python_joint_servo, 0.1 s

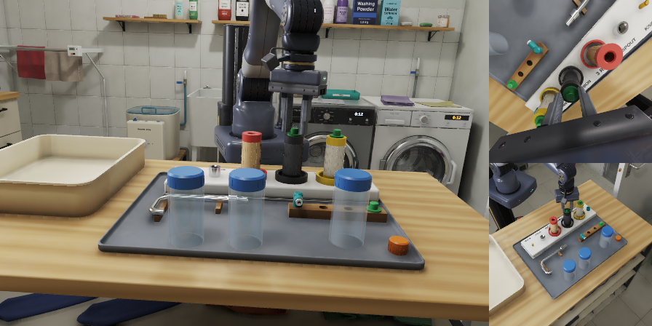R joints 4 38 68 0 74 40, 574 -40 156, 0 0 -100, -70 -71 0, 30. Torso joints 513. Camera 1370 -334 318, -93 22 -28, 22 98 3
arm.servo_j([0.078, 0.665, 1.193, 0.000, 1.286, 0.702])
arm.gripper.move(0.030)
torso.move(0.513)

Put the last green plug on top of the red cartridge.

arm.servo_j([0.071, 0.655, 1.118, 0.000, 1.372, 0.701])
